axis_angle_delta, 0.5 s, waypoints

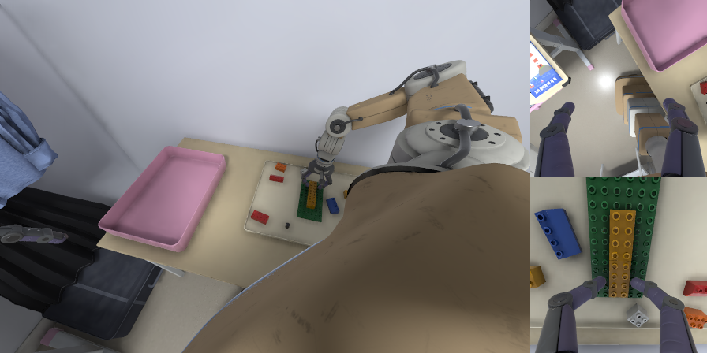R 238 -512 783, 2 0 -100, 85 52 2, 36, tips 0 -27 145, 0 26 145. L 400 194 1090, 0 0 -100, 0 -100 0, 126, tips 0 75 146, 0 -74 147. Base. Head -45 51. Camera 73 -56 1389, 44 -44 -78, -71 -71 0

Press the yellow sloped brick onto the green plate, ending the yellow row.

right position: -7.9 -1.6 2.4; rotation: -0.01 0.02 1.00 32.2; gripper: 4.4; thumb: 0.0 -0.4 0.0; index: 0.0 0.5 0.1
left position: -0.1 0.0 0.0; rotation: -0.41 0.86 -0.32 0.1
base: 0.0 0.0 0.0
